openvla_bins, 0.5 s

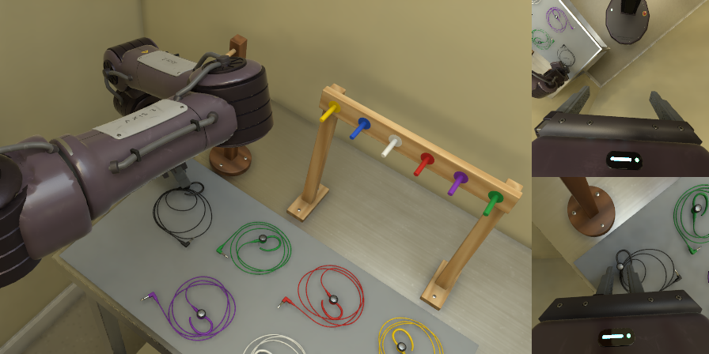R -165 -3 1095, 22 57 79, 37 70 -61, 24. L -470 -201 627, -10 62 78, -98 6 -17, 110. Camera 911, 9 -62 -78

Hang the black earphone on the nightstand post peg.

131 136 139 128 128 128 55 128 128 128 128 128 128 255
